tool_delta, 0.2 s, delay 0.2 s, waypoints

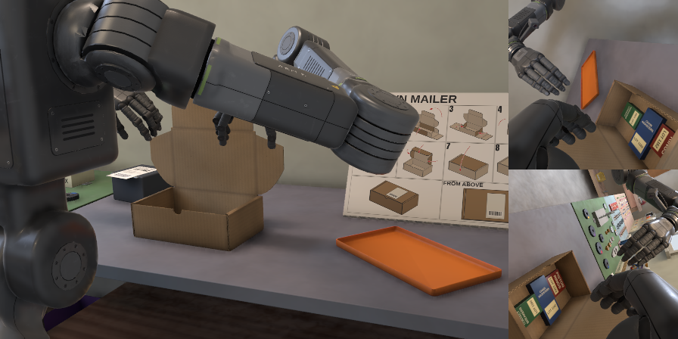R -23 213 1181, -1 90 45, -97 -11 20, 80, tips 15 -1 125, 21 94 126, 4 94 125, -13 94 122, -27 94 107. L -265 213 1311, 37 89 25, -71 10 69, 80, tips 14 1 124, 21 -94 125, 4 -94 125, -13 -94 122, -28 -96 107. Base. Camera 427, -1 22 97, 100 4 0

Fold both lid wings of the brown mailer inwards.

R483500505496492484499t500501500i500499500m500500500r500500500l500502499 L484500505504493516499t500500500i500500500m500500500r500500500l501500500 B500500500
